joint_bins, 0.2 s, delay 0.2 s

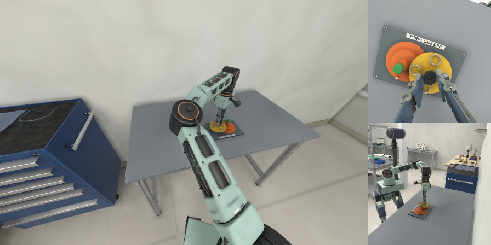R joints 132 -69 93 75 -112 -92 90, 606 88 85, 0 -2 -100, -89 46 -1, 28. Torso joints 283. Base. Head 15 42. Camera 1 155 577, 72 19 -66, 25 -97 0

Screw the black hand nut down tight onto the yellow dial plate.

128 129 129 127 126 129 212 42 127 128 128 128 128 128
